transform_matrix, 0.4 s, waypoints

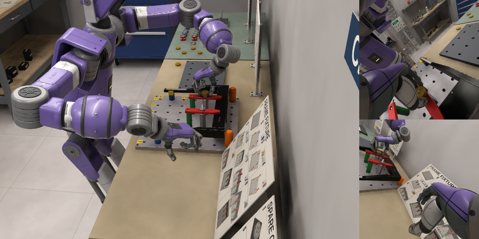R 392 -380 164, 14 10 -98, 80 57 17, 62, tips 15 8 124, 23 85 125, 6 85 126, -10 41 66. L 413 92 104, 0 -1 -100, 95 -30 0, 28, tips 18 -24 124, 24 -69 125, 6 -65 125, -10 -43 56. Base. Camera 556 -1336 924, -15 82 -55, 99 14 -6
right matrix: -0.578 0.804 0.142 0.392 0.816 0.569 0.100 -0.380 0.000 0.173 -0.985 0.164; gripper: 0.062; thumb: 0.015 0.008 0.124; index: 0.023 0.085 0.125; middle: 0.006 0.085 0.126; ring: -0.010 0.041 0.066
left matrix: 0.299 0.954 -0.005 0.413 0.954 -0.299 -0.007 0.092 -0.008 -0.002 -1.000 0.104; gripper: 0.028; thumb: 0.018 -0.024 0.124; index: 0.024 -0.069 0.125; middle: 0.006 -0.065 0.125; ring: -0.010 -0.043 0.056
base: 0.000 0.000 0.000

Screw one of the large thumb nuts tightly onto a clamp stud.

right matrix: -0.578 0.804 0.142 0.392 0.816 0.569 0.100 -0.380 -0.001 0.173 -0.985 0.164
left matrix: -0.278 0.960 -0.002 0.414 0.960 0.278 -0.001 0.093 0.000 -0.003 -1.000 0.103; gripper: 0.036; thumb: 0.016 -0.021 0.124; index: 0.024 -0.073 0.125; middle: 0.006 -0.072 0.126; ring: -0.010 -0.040 0.064
